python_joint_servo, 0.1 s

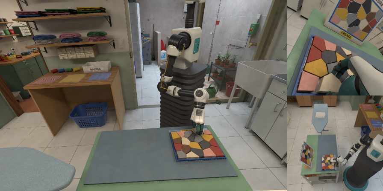R joints -11 15 110 -20 -85 69, 338 -388 59, 0 0 -100, 42 -91 0, 37, tips 15 21 124, 24 73 125, 6 71 125, -10 43 56, -22 42 51. Torso joints 454. Base. Camera 560 -1034 674, -64 58 -49, 69 72 -6
arm.servo_j([-0.194, 0.256, 1.918, -0.350, -1.480, 1.206])
arm.gripper.move(0.037)
arm.move_thumb(0.015, 0.021, 0.124)
arm.move_index(0.024, 0.073, 0.125)
arm.move_middle(0.006, 0.071, 0.125)
arm.move_ring(-0.010, 0.043, 0.056)
arm.move_little(-0.022, 0.042, 0.051)
torso.move(0.454)
base.move(0.000, 0.000, 0.000)

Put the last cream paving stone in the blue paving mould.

arm.servo_j([-0.196, 0.249, 1.895, -0.363, -1.452, 1.214])
arm.gripper.move(0.022)
arm.move_thumb(0.016, 0.033, 0.122)
arm.move_index(0.023, 0.066, 0.124)
arm.move_middle(0.006, 0.066, 0.124)
arm.move_ring(-0.010, 0.043, 0.055)
base.move(0.000, 0.000, 0.001)
